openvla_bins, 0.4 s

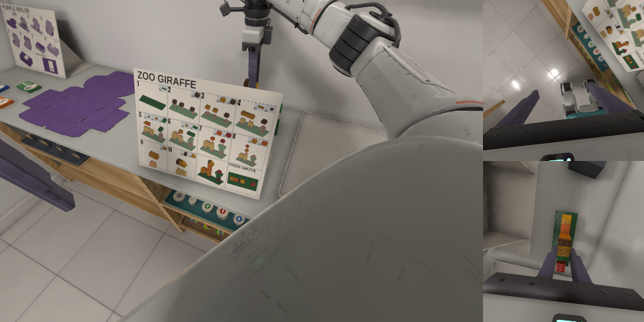R 42 -271 623, 1 62 79, 26 -76 60, 30. L -277 80 199, 0 62 78, 80 -47 37, 128. Base. Head -37 52. Camera 500, 0 -62 -78

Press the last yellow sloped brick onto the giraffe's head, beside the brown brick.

129 127 125 128 129 128 83 128 128 128 128 128 128 255 128 128 128 128 128
